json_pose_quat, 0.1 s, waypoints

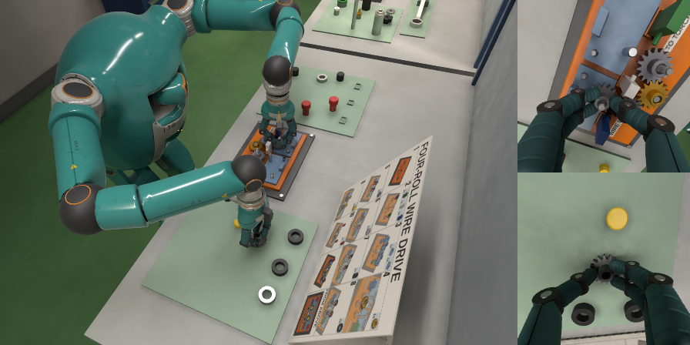R 539 -271 27, 0 1 -100, 9 100 1, 15, tips 0 -17 146, 12 15 147, -12 16 147. L 474 34 49, -1 1 -100, -93 -38 0, 11, tips 0 15 145, 12 -12 146, -12 -15 147. Base. Camera 768 -661 786, -31 57 -76, 91 41 -6
{"right": {"position": [0.539, -0.271, 0.027], "rotation": [0.002, 0.047, 0.999, 0.003], "gripper": 0.015, "thumb": [0.000, -0.017, 0.146], "index": [0.012, 0.015, 0.147], "middle": [-0.012, 0.016, 0.147]}, "left": {"position": [0.474, 0.034, 0.049], "rotation": [0.001, -0.831, 0.557, 0.004], "gripper": 0.011, "thumb": [0.000, 0.015, 0.145], "index": [0.012, -0.012, 0.146], "middle": [-0.012, -0.015, 0.147]}, "base": [0.000, 0.000, 0.000]}

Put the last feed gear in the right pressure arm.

{"right": {"position": [0.539, -0.271, 0.025], "rotation": [0.001, 0.051, 0.999, 0.004], "gripper": 0.000, "thumb": [0.000, -0.011, 0.144], "index": [0.012, 0.013, 0.146], "middle": [-0.012, 0.013, 0.146]}, "left": {"position": [0.474, 0.034, 0.051], "rotation": [0.001, -0.833, 0.553, 0.004], "gripper": 0.016, "thumb": [0.000, 0.018, 0.145], "index": [0.012, -0.015, 0.146], "middle": [-0.012, -0.018, 0.147]}}
